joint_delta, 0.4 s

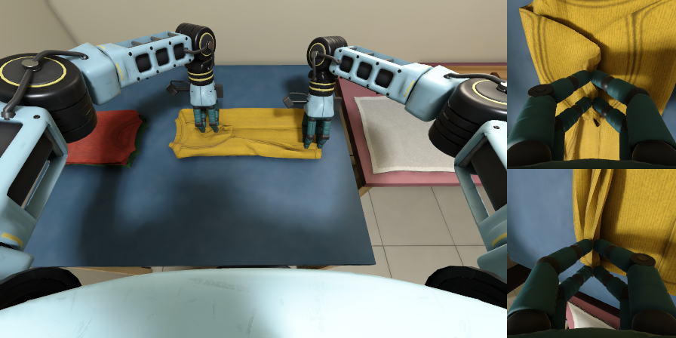R joints 78 24 -94 60 -78 100 -143, 477 -166 794, -47 0 -88, 88 0 -47, 0, tips 18 -6 132, 19 10 131, -19 9 132, -19 -6 132. L joints 85 14 -106 50 -73 88 34, 535 126 793, -29 0 -96, 96 0 -29, 0, tips 19 6 131, 19 -9 131, -19 -7 132, -19 9 131. Torso joints 628. Base. Head 0 62. Camera 119 0 1309, 47 0 -88, 0 -100 0

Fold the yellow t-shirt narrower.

R501493500488500503494501t500488498i500506498m500507498r500491497 L499492501483501505492501t500512499i500492498m500491497r500507497 B500500500
